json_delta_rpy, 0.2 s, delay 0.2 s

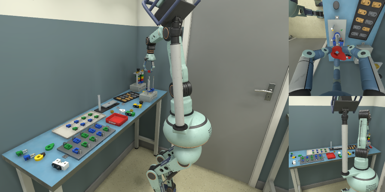R 326 -262 273, 0 -1 -100, 86 -50 1, 31, tips 0 -23 146, 21 11 146, -20 11 146. Base. Camera -302 1072 597, 42 -83 -36, -89 -46 3

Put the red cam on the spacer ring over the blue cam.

{"arm": {"position": {"x": -0.1, "y": -0.3, "z": -3.6}, "grip": 0.11}}
